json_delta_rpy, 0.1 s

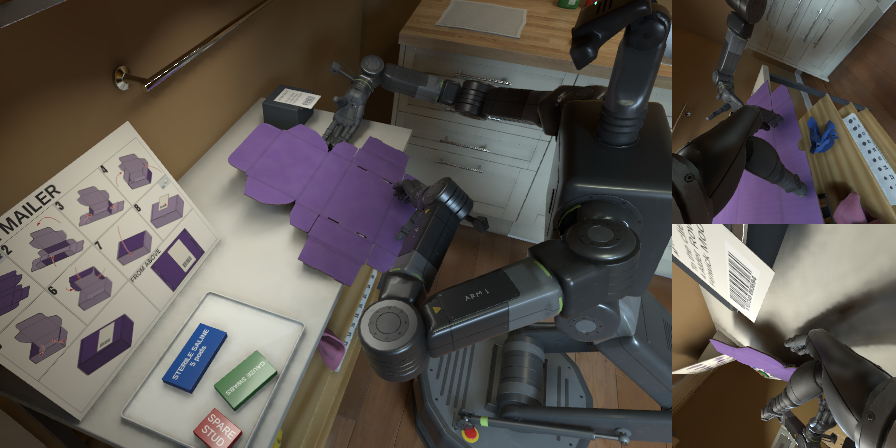R 647 -191 905, 6 97 25, 16 24 -96, 96, tips 15 -12 123, 21 106 124, 4 106 125, -13 107 122, -28 104 102. L 392 -1 816, 47 -2 -88, -14 99 -10, 96, tips 15 13 123, 21 -106 124, 4 -106 125, -13 -107 122, -28 -104 102. Base. Camera 290 770 1539, 23 -67 -70, -94 -35 2

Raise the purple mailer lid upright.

{"right": {"position": {"x": 0.3, "y": 17.9, "z": 0.2}}, "left": {"position": {"x": 0.1, "y": 0.1, "z": -0.3}}}
